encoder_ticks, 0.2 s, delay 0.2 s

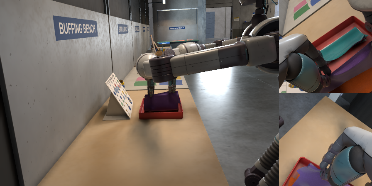R joints 95 65 -80 106 116 -72 -69, 591 -266 183, -1 -1 -100, -22 98 -1, 0, tips 22 51 151, 30 69 154, 6 67 153. L joints 102 12 -90 79 89 -50 -14, 733 -232 161, 1 0 -100, -21 98 0, 0, tips 21 -52 152, 30 -70 154, 6 -67 152. Torso joints 489. Base. Camera 272 1367 586, 31 -92 -24, -95 -31 -5
3125,2790,1143,3254,3366,1230,1268,0,22,51,151,30,69,154,6,67,153,3209,2186,1027,2948,3058,1477,1894,0,21,-52,152,30,-70,154,6,-67,152,489,0,0,2048

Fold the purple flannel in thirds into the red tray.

3110,2778,1138,3259,3350,1251,1276,0,24,64,147,29,59,151,6,65,152,3196,2202,1025,2957,3051,1484,1886,0,23,-64,147,29,-61,151,6,-66,152,490,0,0,2048
